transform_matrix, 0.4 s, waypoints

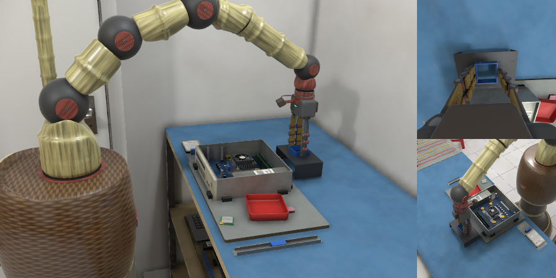R 768 130 86, 0 0 -100, 4 -100 0, 54. Camera 184 -1145 686, 19 90 -39, 98 -20 1
matrix: 0.999 0.043 -0.003 0.768 0.043 -0.999 -0.004 0.130 -0.004 0.004 -1.000 0.086; gripper: 0.054

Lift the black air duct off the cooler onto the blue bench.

matrix: 0.999 0.043 -0.002 0.768 0.043 -0.999 -0.004 0.129 -0.002 0.004 -1.000 0.076; gripper: 0.050
